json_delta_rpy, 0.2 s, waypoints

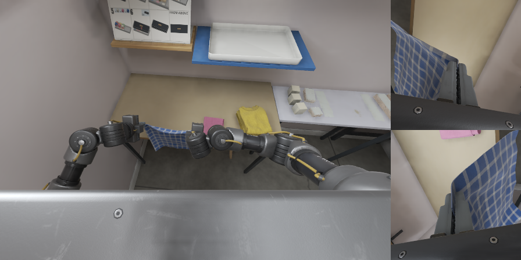R 473 2 993, 68 6 -73, -73 11 -68, 2. L 498 255 1011, 66 -14 -74, 74 -2 67, 2. Base. Head 0 60. Camera 117 0 1620, 50 0 -87, 0 -100 0

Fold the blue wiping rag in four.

{"right": {"position": {"x": 0.8, "y": 1.4, "z": -54.3}, "rotation": {"roll": -1.3, "pitch": 3.4, "yaw": -0.3}, "grip": 0.01}, "left": {"position": {"x": 4.4, "y": 3.1, "z": -54.9}, "rotation": {"roll": 2.2, "pitch": 3.7, "yaw": 0.0}, "grip": 0.04}, "base": {"forward": 0.1, "left": 0.0, "turn_left": 0.0}, "head": {"pan": 0.0, "tilt": -0.2}}
